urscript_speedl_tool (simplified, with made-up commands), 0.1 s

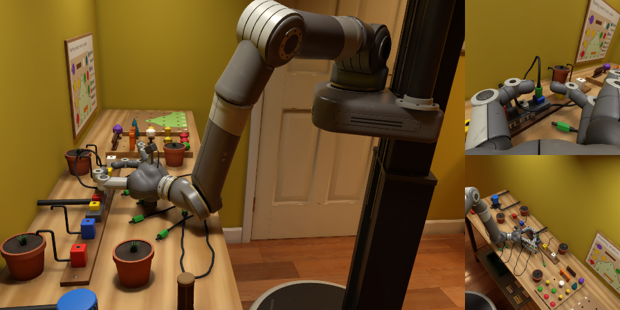R -298 391 897, -90 -5 43, 43 0 90, 26, tips 0 -26 158, 30 122 160, 0 23 160, -30 124 157. Camera 481, 2 35 94, 100 -6 0

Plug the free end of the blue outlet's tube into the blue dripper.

speedl(in_tool([0.191, 0.075, -0.117, -0.02, -0.06, -0.05]), a=5)
rq_move(212)
set_thumb([0.000, 0.000, 0.000])
set_index([0.000, 0.000, 0.000])
set_middle([0.000, 0.000, 0.000])
set_ring([0.000, 0.000, 0.000])
